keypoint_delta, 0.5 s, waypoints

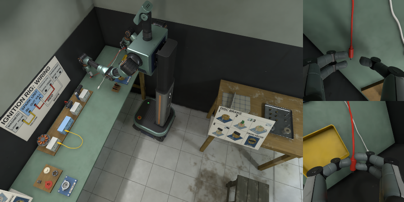R -301 1300 1410, -38 92 7, -69 -33 65, 5, tips 0 -13 129, 12 9 130, -12 10 130. L -618 1394 1152, 0 100 0, 58 0 -82, 23, tips 0 21 129, 12 -19 131, -12 -19 131. Base. Camera 1433, -1 85 52, 100 1 0

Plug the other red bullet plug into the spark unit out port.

R500500500496498504503502497t500510494i500492496m500491495 L501541507493500504504499501t500500500i500500500m500500500 B500500500
